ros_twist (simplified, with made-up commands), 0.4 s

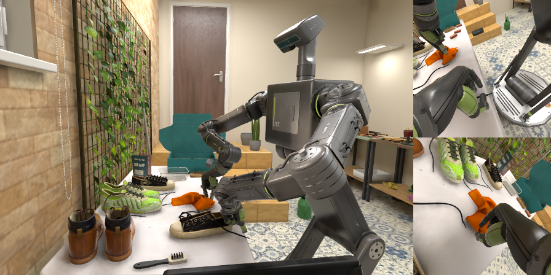R 323 -190 74, 0 1 -100, 44 -90 0, 5, tips 15 32 125, 15 61 125, 7 43 74, -10 41 65, -21 39 59. L 271 48 32, -33 7 -94, 22 98 -1, 6, tips 17 -31 106, 18 -62 108, 6 -43 74, -10 -40 66, -21 -39 60. Base. Camera 643 811 467, -29 -95 -13, -96 29 2

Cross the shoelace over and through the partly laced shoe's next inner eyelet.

right_twist: {linear: {x: 0.028, y: 0.019, z: 0.025}, angular: {x: 0.08, y: -0.07, z: 0.56}}
right_gripper: {position: 0.005}
right_thumb: {thumb_x: 0.000, thumb_y: 0.000, thumb_z: 0.000}
right_index: {index_x: 0.000, index_y: 0.000, index_z: 0.000}
right_middle: {middle_x: 0.000, middle_y: 0.000, middle_z: 0.000}
right_ring: {ring_x: 0.000, ring_y: 0.000, ring_z: 0.000}
right_little: {little_x: 0.000, little_y: 0.000, little_z: 0.000}
left_twist: {linear: {x: 0.008, y: 0.008, z: -0.052}, angular: {x: 0.00, y: 0.00, z: 0.00}}
left_gripper: {position: 0.006}
left_thumb: {thumb_x: 0.000, thumb_y: 0.000, thumb_z: 0.000}
left_index: {index_x: 0.000, index_y: 0.000, index_z: 0.000}
left_middle: {middle_x: 0.000, middle_y: 0.000, middle_z: 0.000}
left_ring: {ring_x: 0.000, ring_y: 0.000, ring_z: 0.000}
left_little: {little_x: 0.000, little_y: 0.000, little_z: 0.000}
cmd_vel: {linear: {x: 0.000, y: 0.000}, angular: {z: 0.000}}
